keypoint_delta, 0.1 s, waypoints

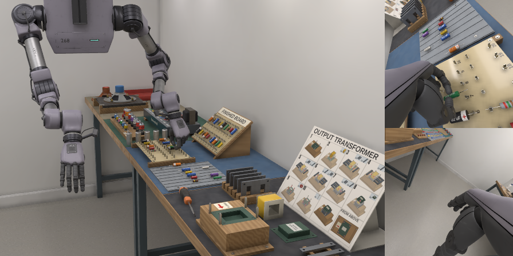R -386 615 1507, -1 100 0, 24 0 -97, 96, tips 15 -12 123, 26 105 124, 5 106 125, -16 106 122, -40 102 103. L -75 668 2070, -15 95 28, -56 -31 77, 0, tips 15 -36 108, 22 -54 110, 5 -45 63, -12 -42 56, -28 -39 51. Base. Camera 1516, 0 27 96, 100 -1 0

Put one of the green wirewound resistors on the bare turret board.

R500500500 L493504506511499508514502500t501494498i500506497m500500500r500501500l500500500 B500500500
